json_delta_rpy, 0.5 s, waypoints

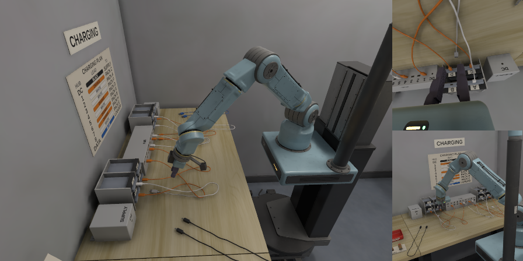R 636 246 113, 37 1 -93, -4 100 -1, 23. Base. Camera 555 872 707, -1 -84 -54, -100 3 -2

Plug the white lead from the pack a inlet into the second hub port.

{"arm": {"position": {"x": 0.6, "y": 0.1, "z": -2.9}, "rotation": {"roll": 0.0, "pitch": 0.1, "yaw": 0.0}}, "base": {"forward": 0.0, "left": 0.2, "turn_left": 0.0}}
